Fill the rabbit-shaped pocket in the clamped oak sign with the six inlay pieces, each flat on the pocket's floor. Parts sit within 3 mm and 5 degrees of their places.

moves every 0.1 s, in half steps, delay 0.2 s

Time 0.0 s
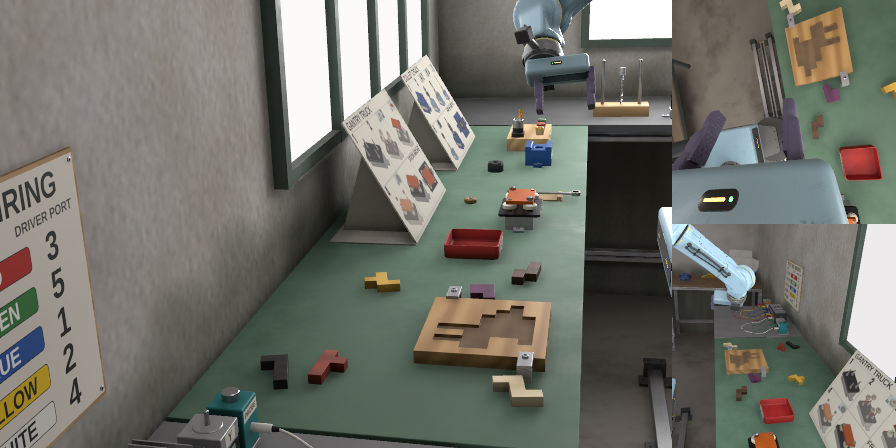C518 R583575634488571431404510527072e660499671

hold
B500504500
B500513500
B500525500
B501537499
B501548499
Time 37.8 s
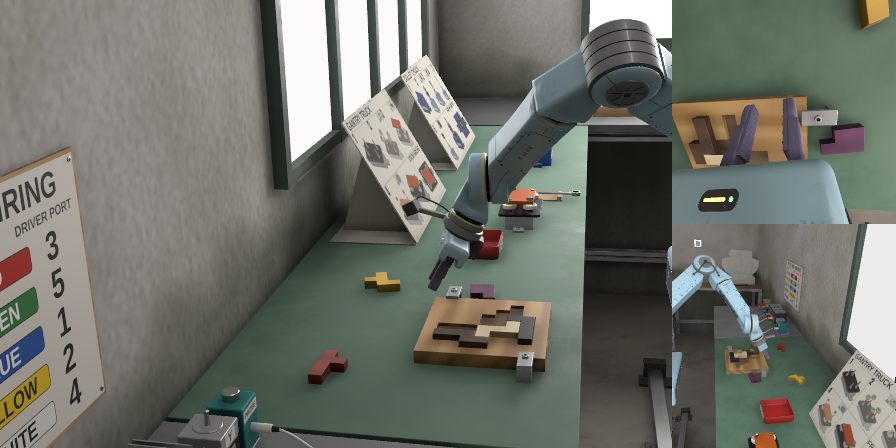C518 R528644626453588504510501599030e589549572

R439500589500490502500
R439500589500490502500
R443500586500490502500e459534577
R452504572500492500500
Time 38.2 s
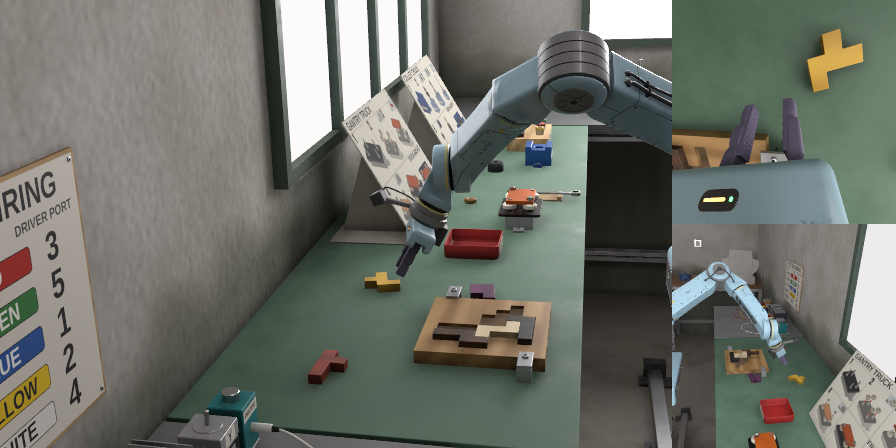C518 R516644643452588501503501600030e578554590

R462508553500494500500
R479514530
R494518511
R498512500502500502500
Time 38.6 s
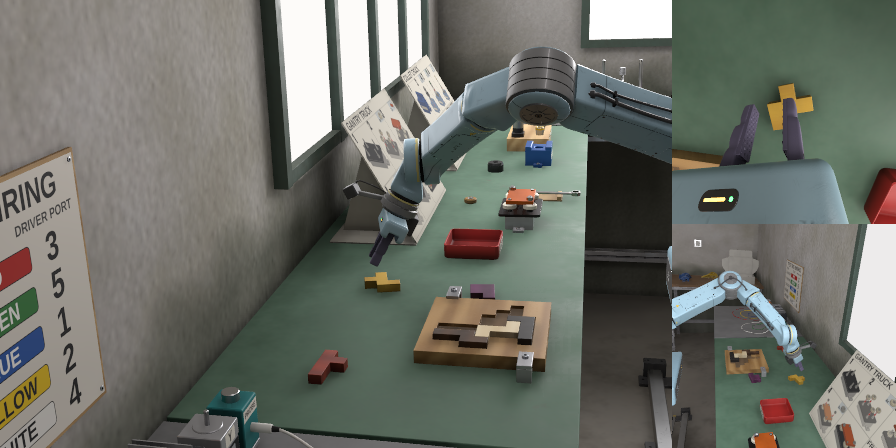C518 R506646657452588498498501600030e573561601

R500504500
hold
hold
hold
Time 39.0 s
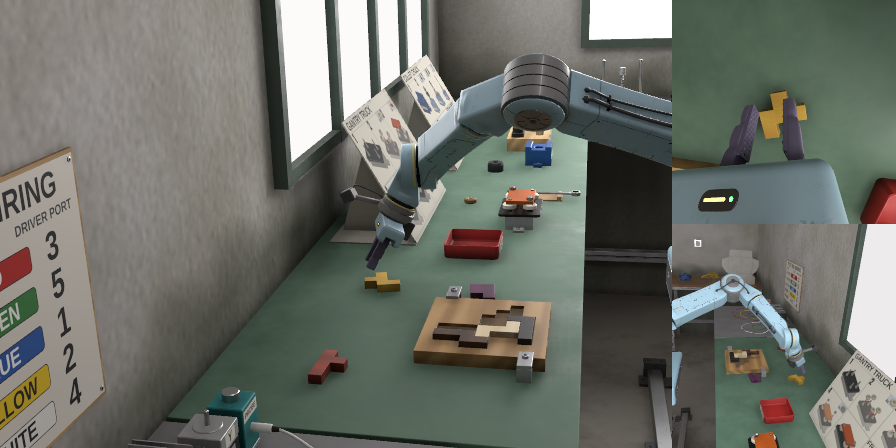C518 R506647657451587499498500600030e572562602

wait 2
R495506503
R491514504
R493528505
R498536502
R500530500
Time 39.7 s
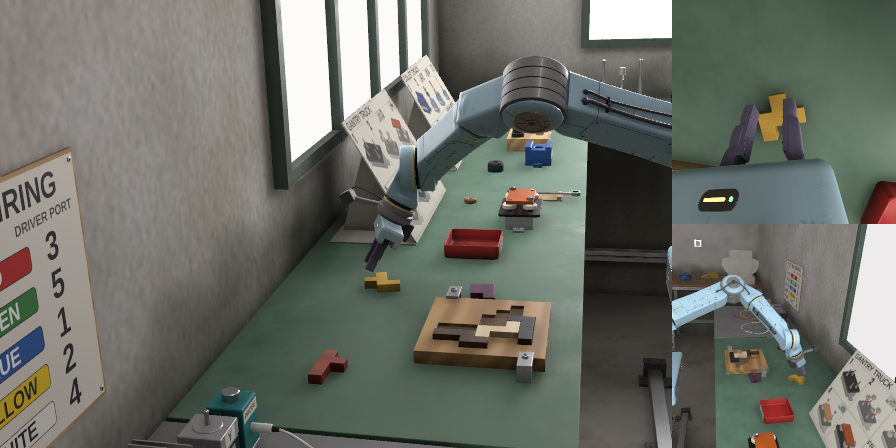C518 R505649658451587499498500600030e571564603

R500520500
hold
R500502500
hold
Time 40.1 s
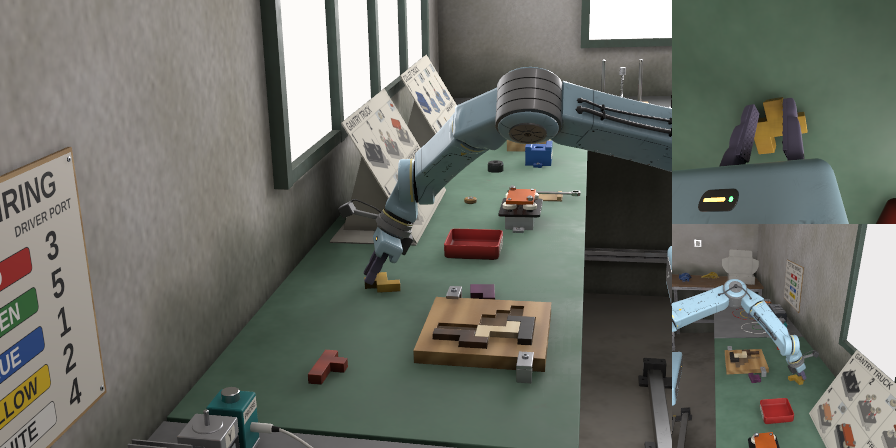C518 R505655658451587499498500600030e570567603

R500500500500500500470
hold
hold
hold
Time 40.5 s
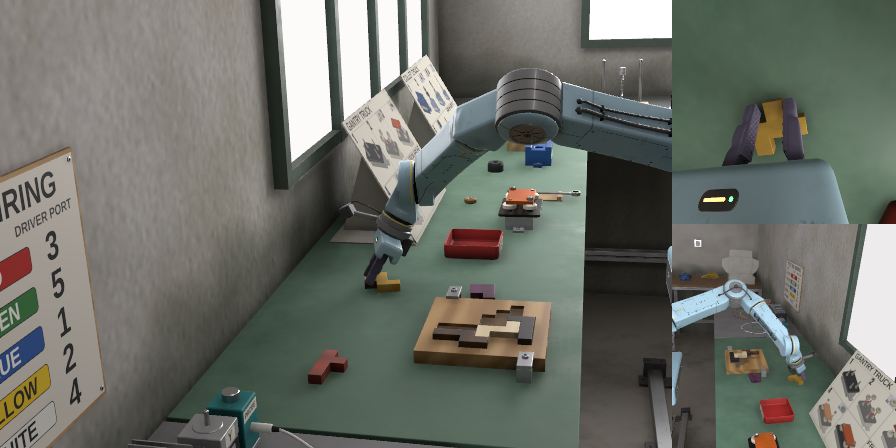C518 R505655658451587499498500600021e570567603

hold
hold
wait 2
R500492500
R502480500
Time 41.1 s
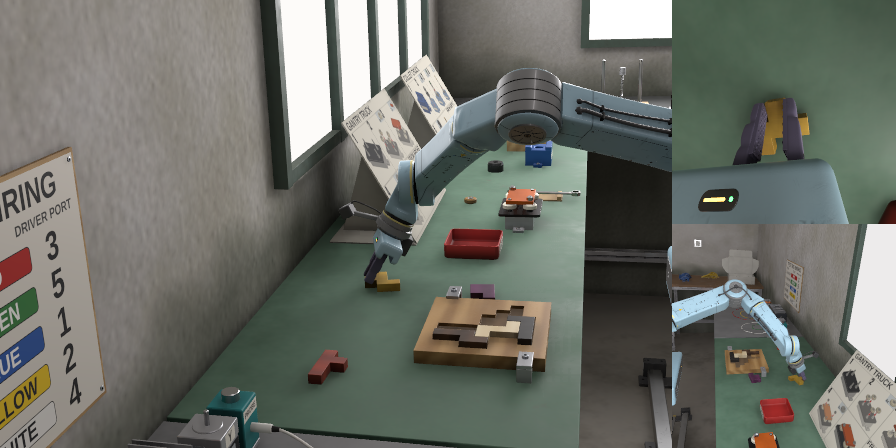C518 R505655658451587499498500600020e570567603

R505458495
R515444487
R535450468500504500500e527452459
R556468448500508500500
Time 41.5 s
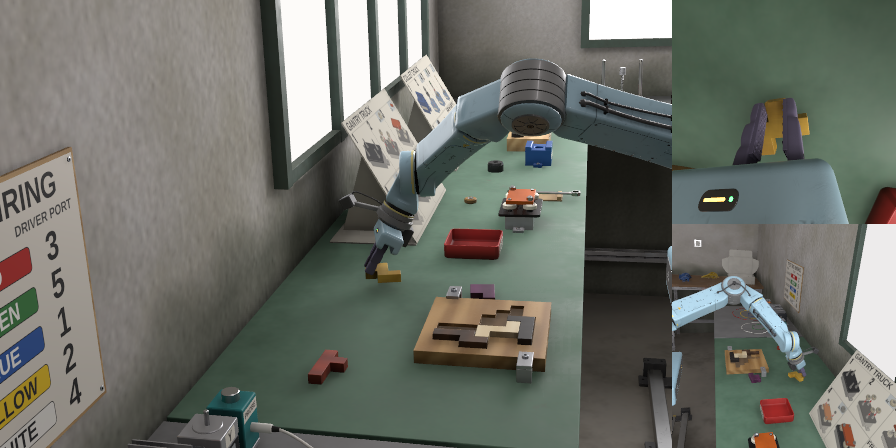C518 R506647657451587499498500600020e573561602

R567486434500510498500
R573496432500510498500
R578500428500510500500
R576500428500510500500e546474426
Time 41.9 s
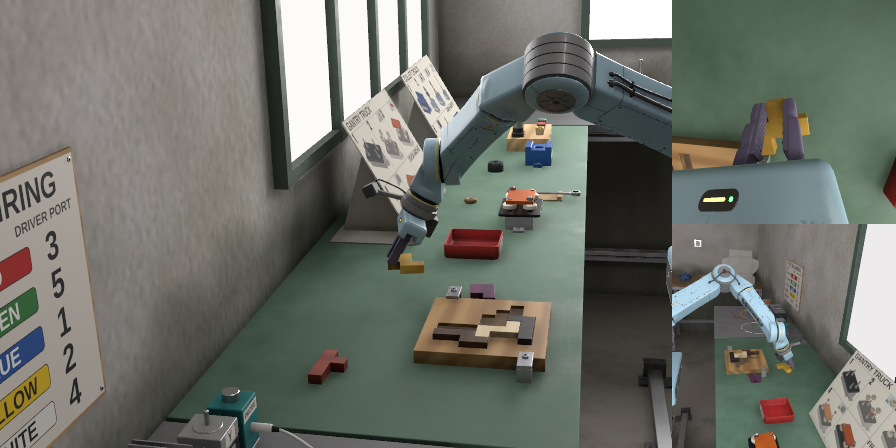C518 R520643644451587502505500600020e581551588

R576500430500510500500e548480424
R576502428500510498500e552480425
R576500428500512498500e556480428
R574500430500512500500e560484429
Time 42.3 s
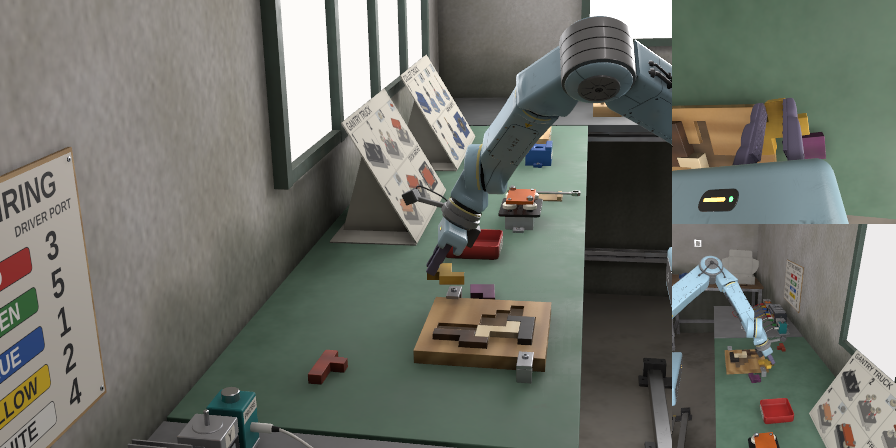C518 R537643628451587506512500599020e591545572

R576500430500510500500e564488429
R573502432500508500500e567492432
R561504441500508500500e559496443
R546508456500506500500e544502456
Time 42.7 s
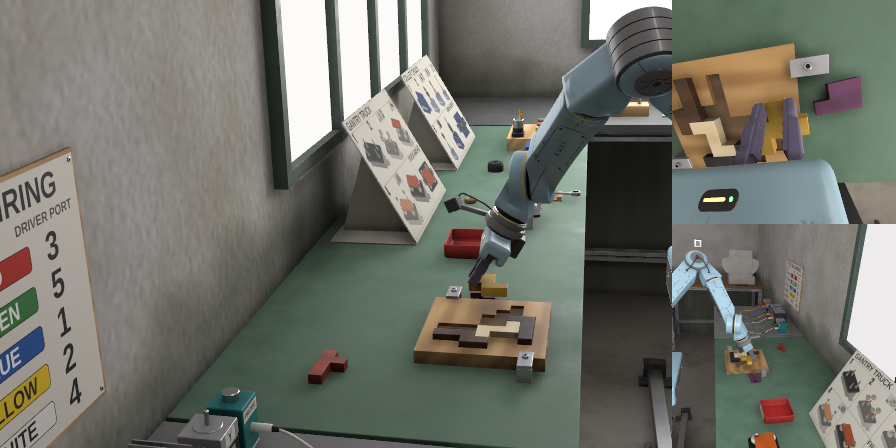C518 R554643613452587509520500598020e605542556

R525514477e518512471
R510518492e499520484
R500514500e493516492
hold
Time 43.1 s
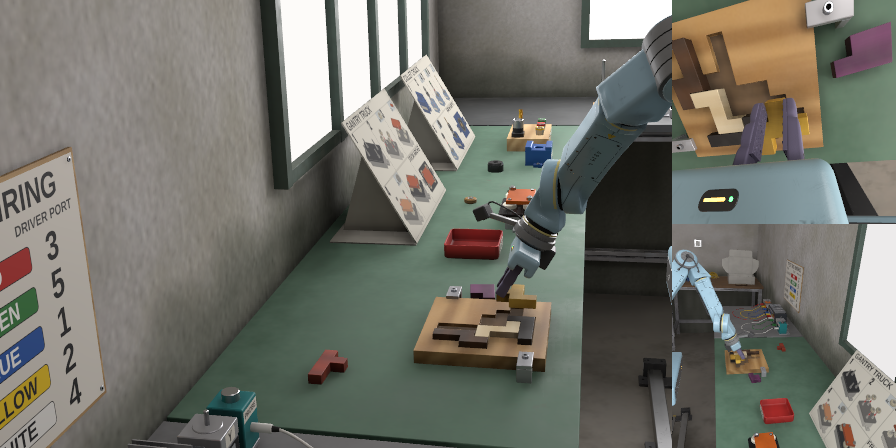C518 R560646607452587511522500597020e610545549

hold
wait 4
R500502500500502500500
R498506500
R498508500498500498500
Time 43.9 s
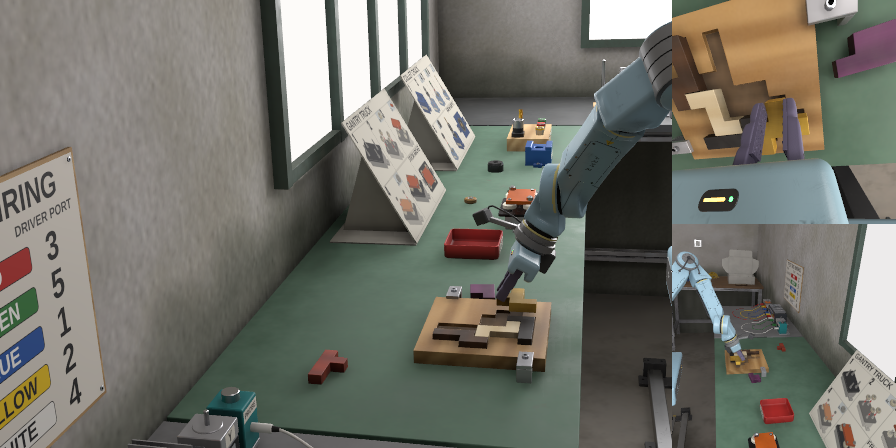C518 R560646608452587511523500597020e610546549

R500508500
R500508500500500500500
R500508500
R498506500
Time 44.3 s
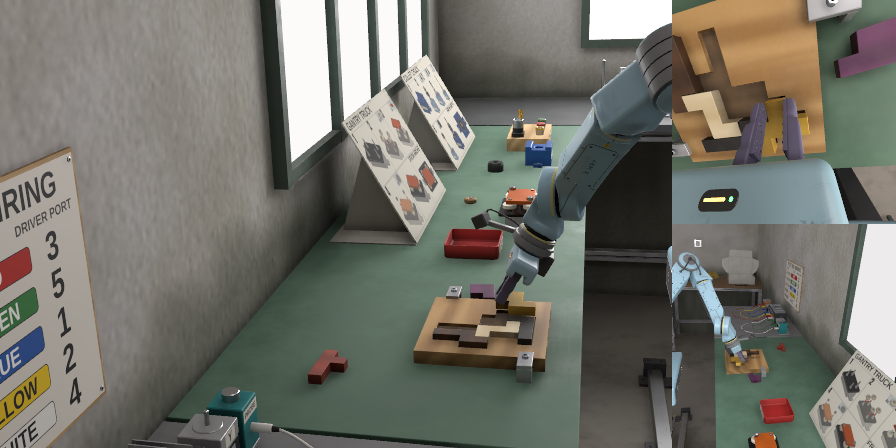C518 R560648607453588510523501597020e609547549

R498504500
R500506498
R500508500
R500506500
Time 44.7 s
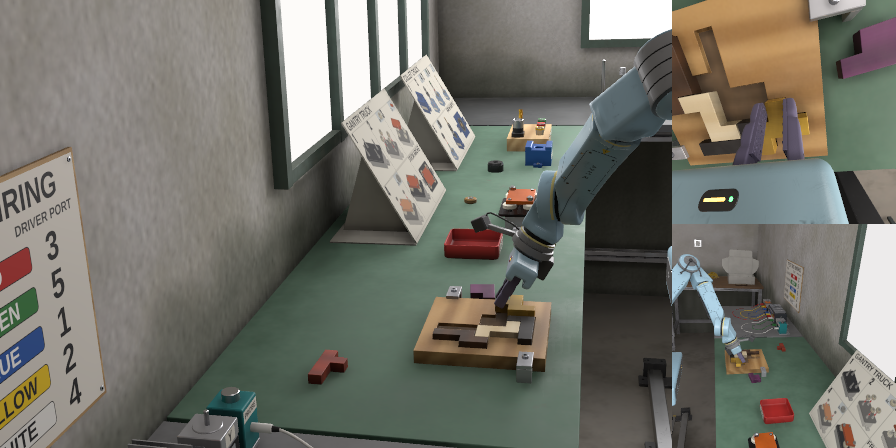C518 R560649607453588511523501597020e608549548

R502504498
R502504498
R502504500
R500506500
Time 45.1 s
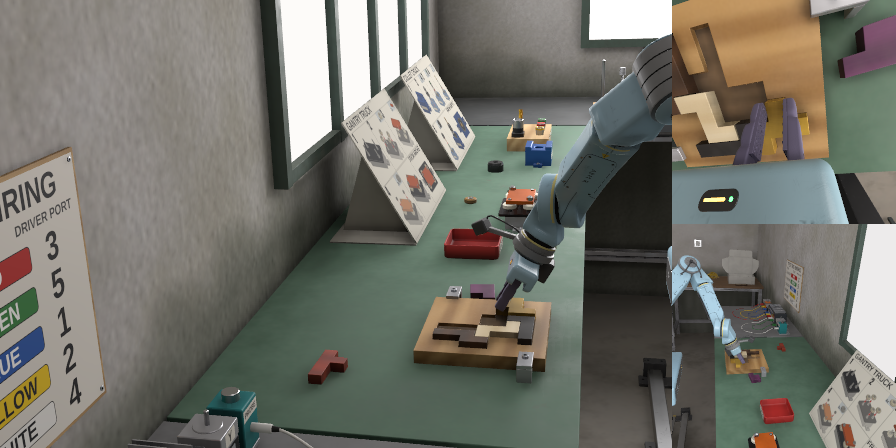C518 R560650607453588511523501597020e608550547

R500506500
R500506500
R500502500
hold
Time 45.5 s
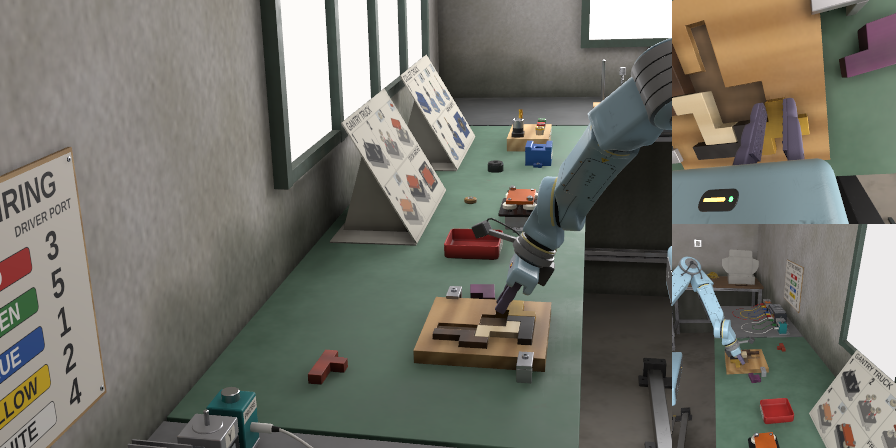C518 R560651607453587511523501597020e607551547

hold
R500502500500500500510
R500502500500500500507
hold
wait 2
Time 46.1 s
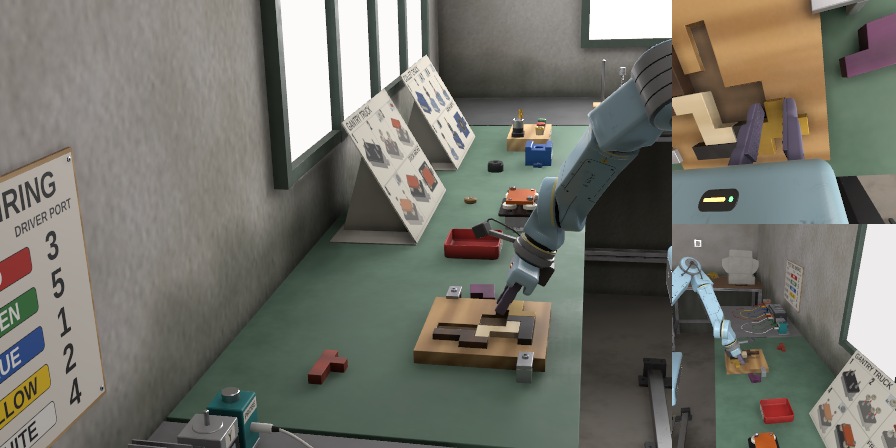C518 R560652607453587511523501597027e607552547

hold
R500500502
R501500504
hold
R500496502
R500482502
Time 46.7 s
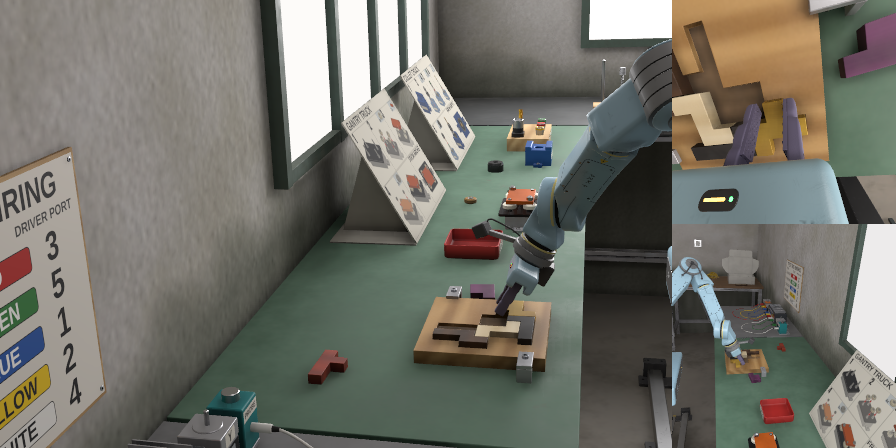C518 R560652608453587511523501597027e607552547

R498466508
R496462530500498498500
R491468553500496498524
R486482577499494496500
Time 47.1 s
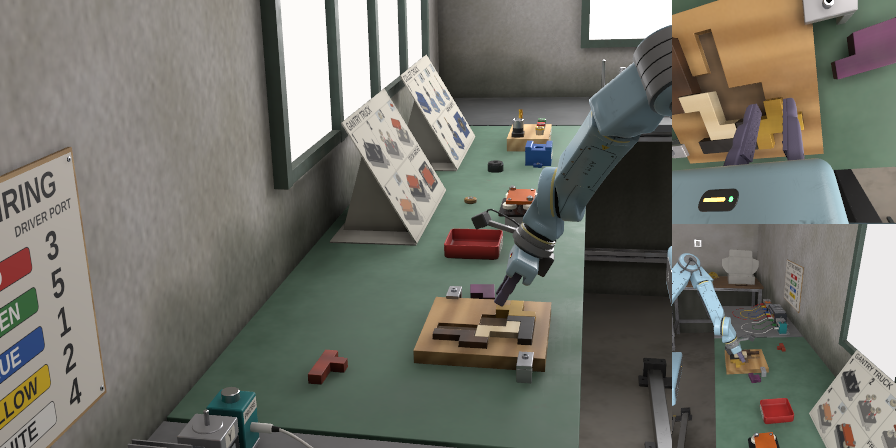C518 R560646610453588510522500597027e608545552

R485494591499492496500
R483500601499492496500
R484502597499492496500
R488506579498492498500e450510571
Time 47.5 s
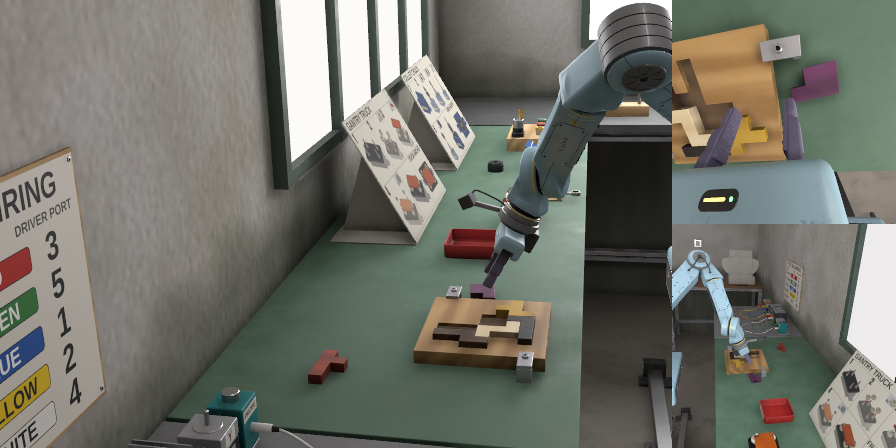C518 R556643629455589508517500599051e596542569

R491510555
R494514529500498500500
R498518510
R500512502
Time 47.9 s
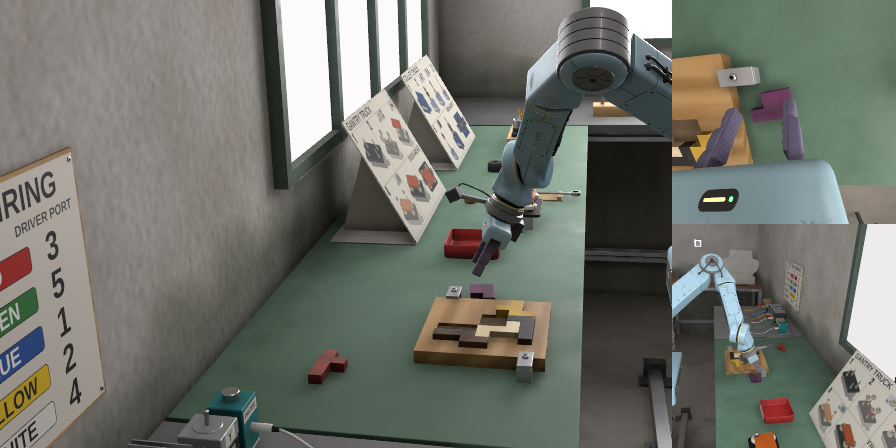C518 R554645642456590505513501599051e587545581

R500504500
hold
hold
hold
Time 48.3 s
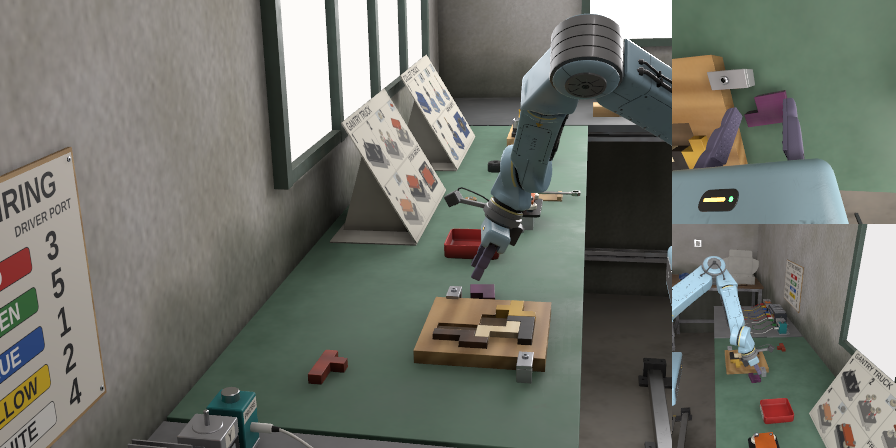C518 R554647642456590505513501599051e586546581

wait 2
R498508502
R497516504
R498530502500498498500
R500538500
